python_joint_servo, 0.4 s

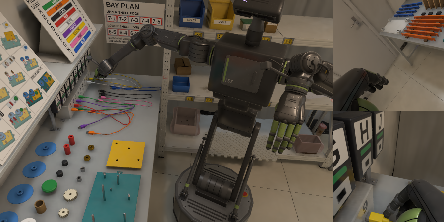R joints 93 107 -135 65 -132 57 -20, 44 -866 43, 16 -52 -84, -93 -35 4, 2, tips 15 35 125, 16 59 126, 6 43 74, -10 40 66, -21 39 60. L joints 103 48 -70 115 77 -98 63, 460 177 373, 0 0 -100, -100 0 0, 96, tips 15 12 123, 21 -106 124, 4 -106 125, -13 -107 122, -28 -104 102. Torso joints 451. Base. Camera 1153 124 889, -73 -32 -60, -44 90 6
right.servo_j([1.625, 1.867, -2.356, 1.135, -2.299, 0.999, -0.358])
right.gripper.move(0.002)
right.move_thumb(0.015, 0.035, 0.125)
right.move_index(0.016, 0.059, 0.126)
right.move_middle(0.006, 0.043, 0.074)
right.move_ring(-0.010, 0.040, 0.066)
right.move_little(-0.021, 0.039, 0.060)
left.servo_j([1.803, 0.844, -1.219, 2.003, 1.339, -1.714, 1.096])
left.gripper.move(0.096)
left.move_thumb(0.015, 0.012, 0.123)
left.move_index(0.021, -0.106, 0.124)
left.move_middle(0.004, -0.106, 0.125)
left.move_ring(-0.013, -0.107, 0.122)
left.move_little(-0.028, -0.104, 0.102)
torso.move(0.451)
base.move(0.000, 0.000, 0.000)

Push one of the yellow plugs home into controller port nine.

right.servo_j([1.627, 1.862, -2.360, 1.129, -2.294, 0.997, -0.359])
right.gripper.move(0.000)
right.move_thumb(0.018, 0.064, 0.111)
right.move_index(0.021, 0.029, 0.111)
right.move_middle(0.006, 0.043, 0.072)
right.move_ring(-0.010, 0.040, 0.064)
right.move_little(-0.021, 0.039, 0.058)
left.servo_j([1.803, 0.842, -1.220, 2.003, 1.338, -1.714, 1.097])
